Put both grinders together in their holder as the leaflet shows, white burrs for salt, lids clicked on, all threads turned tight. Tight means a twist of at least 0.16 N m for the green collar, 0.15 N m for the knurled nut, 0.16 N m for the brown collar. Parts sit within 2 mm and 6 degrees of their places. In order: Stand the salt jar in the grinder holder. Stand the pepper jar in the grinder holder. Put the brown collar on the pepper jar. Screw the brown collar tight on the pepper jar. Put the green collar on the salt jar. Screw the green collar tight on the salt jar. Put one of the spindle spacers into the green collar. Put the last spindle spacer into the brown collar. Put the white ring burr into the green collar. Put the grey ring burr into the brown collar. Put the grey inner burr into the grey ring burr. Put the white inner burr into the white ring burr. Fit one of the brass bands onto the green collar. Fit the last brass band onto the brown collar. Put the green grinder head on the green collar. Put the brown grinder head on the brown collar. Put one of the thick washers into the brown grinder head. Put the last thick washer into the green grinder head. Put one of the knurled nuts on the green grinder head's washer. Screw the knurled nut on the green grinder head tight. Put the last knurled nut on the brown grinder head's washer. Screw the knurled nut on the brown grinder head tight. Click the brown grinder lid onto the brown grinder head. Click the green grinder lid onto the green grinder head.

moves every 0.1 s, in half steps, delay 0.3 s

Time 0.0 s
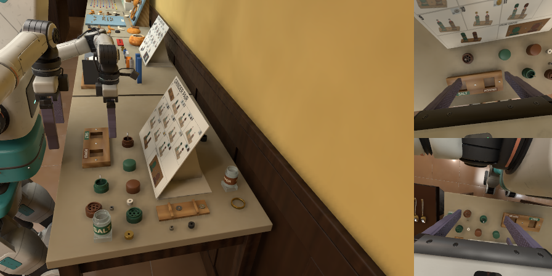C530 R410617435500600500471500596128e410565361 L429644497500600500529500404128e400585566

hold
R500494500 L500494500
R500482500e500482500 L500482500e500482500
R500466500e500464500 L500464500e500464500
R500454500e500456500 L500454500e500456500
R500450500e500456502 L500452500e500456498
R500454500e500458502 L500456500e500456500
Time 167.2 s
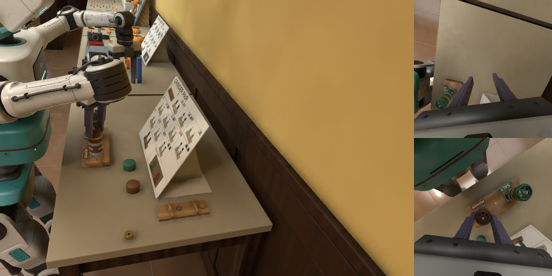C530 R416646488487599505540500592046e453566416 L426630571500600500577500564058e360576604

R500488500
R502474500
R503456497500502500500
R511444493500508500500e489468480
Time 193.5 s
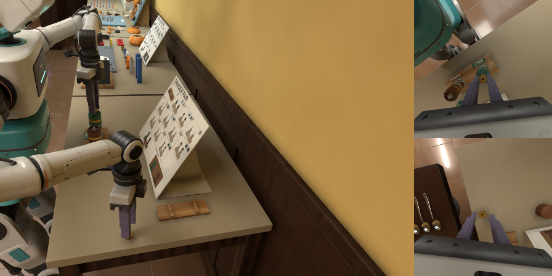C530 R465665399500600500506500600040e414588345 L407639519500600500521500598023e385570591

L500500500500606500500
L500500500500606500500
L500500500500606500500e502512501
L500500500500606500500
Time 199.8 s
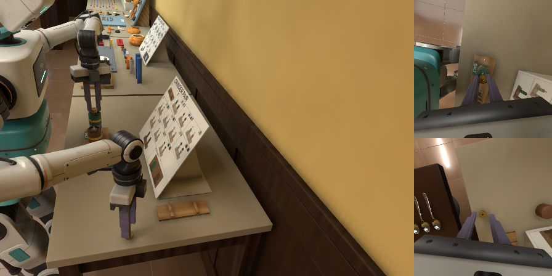C530 R465665399500600500506500600040e414588345 L407640519500600500586500551023e386574591

L498500499500606500500
L498500500500606500500e502510500
L500500500500606502500
L500500500500606502500
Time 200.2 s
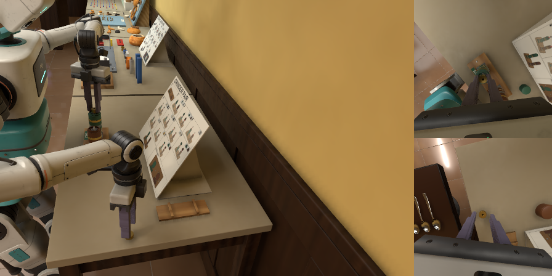C530 R465665399500600500506500600040e414588345 L407640519500600500596500473023e387578592

L498500500500606500500
L498500500500606500500e502512500
L500500500500606500500
L500500500500606502500
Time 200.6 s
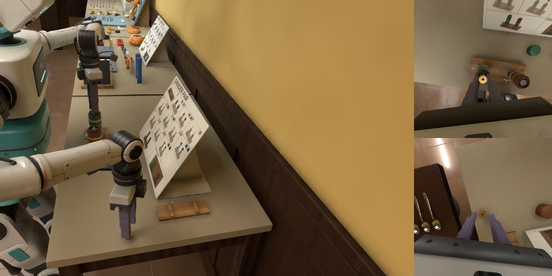C530 R465665399500600500506500600040e414588345 L407640519500600500546500411023e388581592

L500500500500604500500e503510497
L498500500500604500500
L498500500500600500500
L500500500500586500510
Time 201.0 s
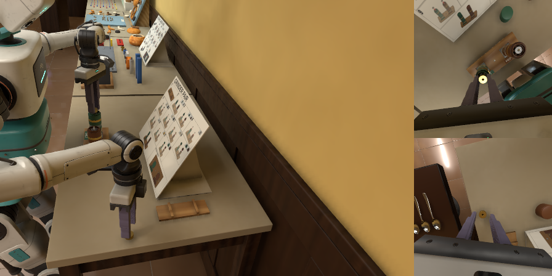C530 R465665399500600500506500600040e414588345 L407640519500600500467500406023e389584591

L500500500500552500500
L500500500500520500500
hold
hold
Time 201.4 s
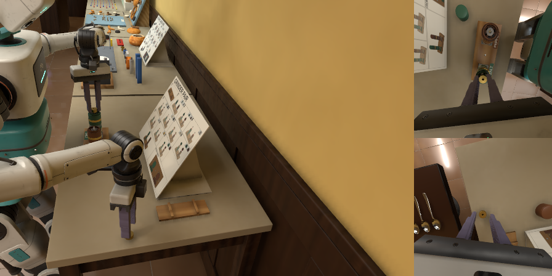C530 R465665399500600500506500600040e414588345 L407640519500600500414500448023e389587591

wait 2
L500500500500460500500e497488503
L500500500500420500500
L500500500500400500500
L500500500500390500500
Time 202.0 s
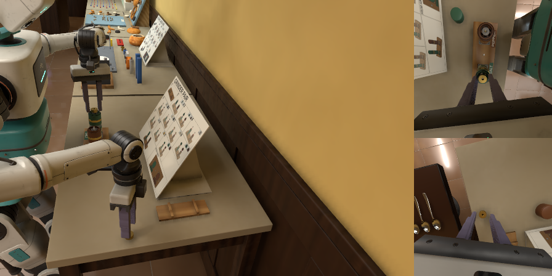C530 R465665399500600500506500600040e414588345 L407640519500600500412500452033e390587591

L500500500500386500500e495482503
L500500500500386500500
L500500500500386500500
L500500500500386500500
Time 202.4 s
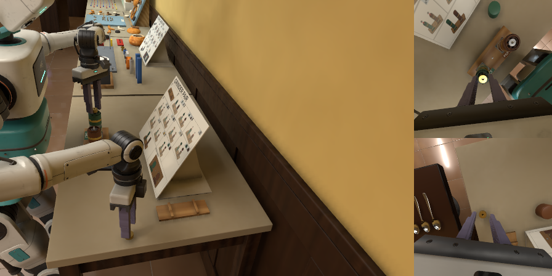C530 R465665399500600500506500600040e414588345 L407640519500600500466500406033e389585591

L500500500498386500500e494482500
L500500500498386500500
L500500500500386500500
L500500498500386500500
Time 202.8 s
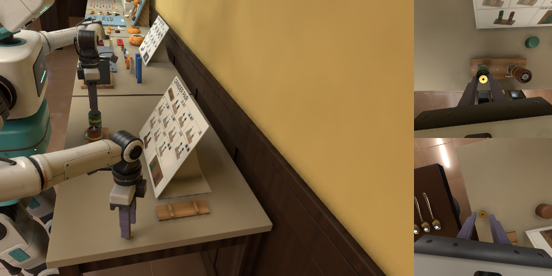C530 R465665399500600500506500600040e414588345 L407640520500600501551501414033e388581591

L500500500500386500500e494482501
L500500500500386500500
L500498500500386500500
L500498500500386500500e494480500
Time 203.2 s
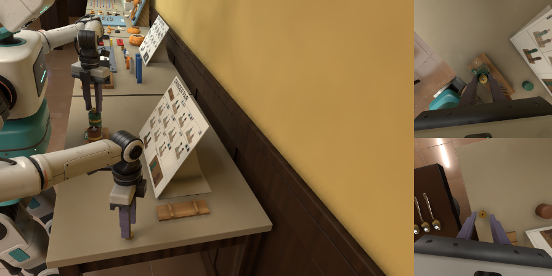C530 R465665399500600500506500600040e414588345 L407640519500600500599500485033e387578592

L500500500500386500500
L500500500500386500500
L500500500500386500500
L500500500500386500500e493478498
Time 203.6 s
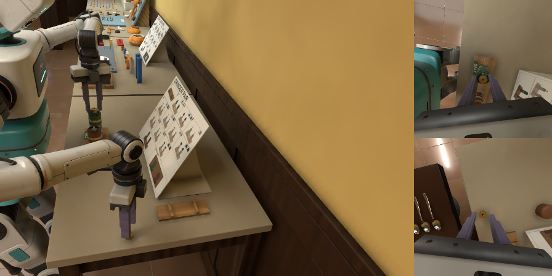C530 R465665399500600500506500600040e414588345 L407640519500600500575500566033e386574592

L500500500500392500500
L500500500500406500483
L500500500500442500500
L500500500500478500500
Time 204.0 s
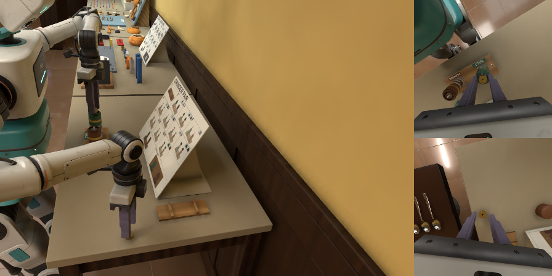C530 R465665399500600500506500600040e414588345 L407640519499600500496500600033e385570591

hold
hold
hold
hold
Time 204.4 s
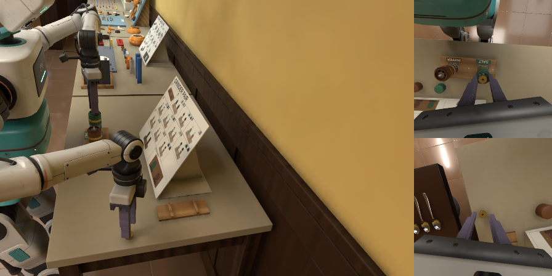C530 R465665399500600500506500600040e414588345 L407640519500600500452500587032e384568591

hold
L500500500500536500504
L500500500500574500500
L500500500500594500500e504510501
L500500500500602500500
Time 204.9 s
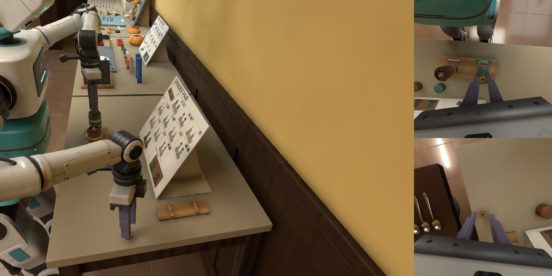C530 R465665399500600500506500600040e414588345 L407640519500600500455500589023e384568591

L500500500500604498500
L500500500500604500500
L500500500500606500500e502512501
L500500500500606500500
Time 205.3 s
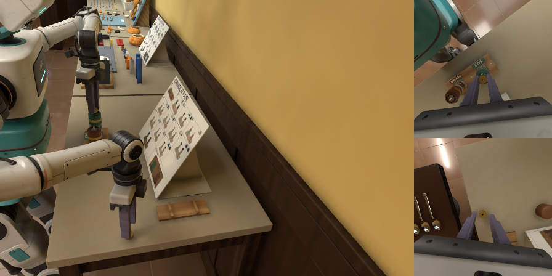C530 R465665399500600500506500600040e414588345 L407640519500600500526500596023e385571591

L500500500498606500500
L500500498498606500500
L500500498500606500500e504514501
L500500498500606500500
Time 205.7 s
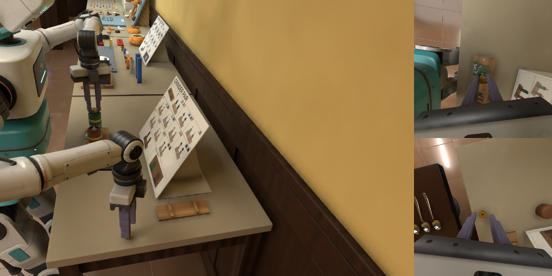C530 R465665399500600500506500600040e414588345 L407640520500600500588500547023e386574592

L500500498500604500500
L498500499500604500500e504514499
L498500500500606502500
L500500500500606502500e502512501
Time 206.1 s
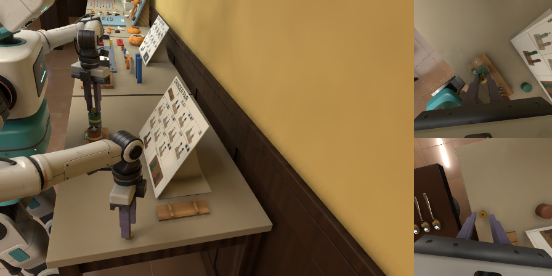C530 R465665399500600500506500600040e414588345 L407640519500600500595500468023e387578592

L500502500500606502500
L498500500500606500500
L498500500500606500500e500512502
L498502500500606502500
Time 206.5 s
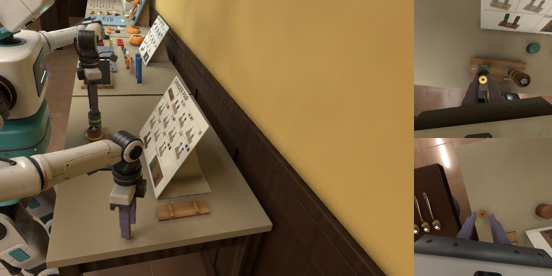C530 R465665399500600500506500600040e414588345 L407640519500600500542500409023e388581592

L500502500500606502500
L498502500500604500500
L498502500500598500500e501506498
L498502500500586500511
